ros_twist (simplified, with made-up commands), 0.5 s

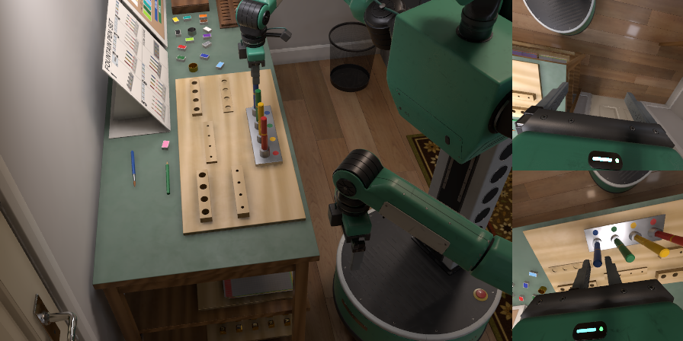R 354 -477 174, 1 0 -100, 42 91 1, 28. L 532 178 244, 0 0 -100, 42 91 0, 110. Base. Camera 1037 690 1230, -34 -59 -73, -85 53 -4

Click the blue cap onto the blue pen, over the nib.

right_twist: {linear: {x: -0.090, y: -0.066, z: 0.121}, angular: {x: 0.00, y: 0.00, z: 0.00}}
right_gripper: {position: 0.028}
left_twist: {linear: {x: 0.000, y: 0.000, z: 0.000}, angular: {x: 0.00, y: 0.00, z: 0.00}}
left_gripper: {position: 0.110}
cmd_vel: {linear: {x: 0.000, y: 0.000}, angular: {z: 0.000}}
